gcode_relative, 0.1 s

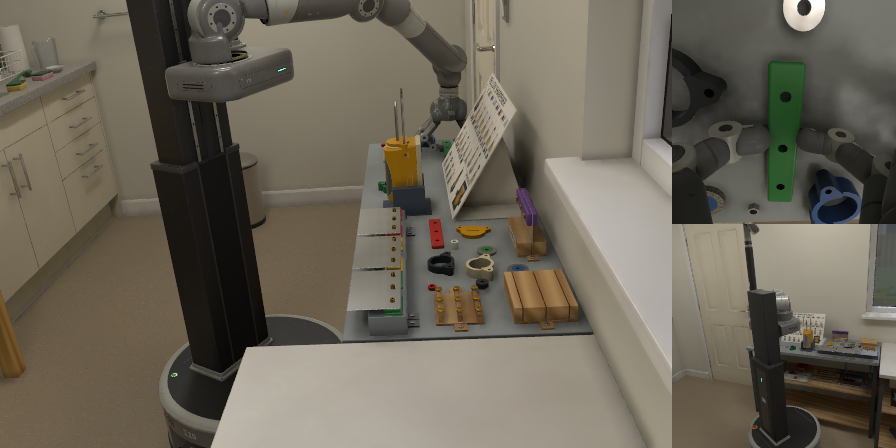R 346 634 773, -5 -2 -100, -87 -49 5, 21, tips 0 -24 156, 30 115 165, 0 21 158, -30 118 163. Base. Camera 1304 -1263 1457, -55 74 -39, 82 56 -10

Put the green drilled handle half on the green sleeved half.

G91 G1 X0.8 Y-1.7 Z6.7 A-0.2 B0.0 C-0.5 S5.8
M100 (ring) 0.0 -2.1 1.8
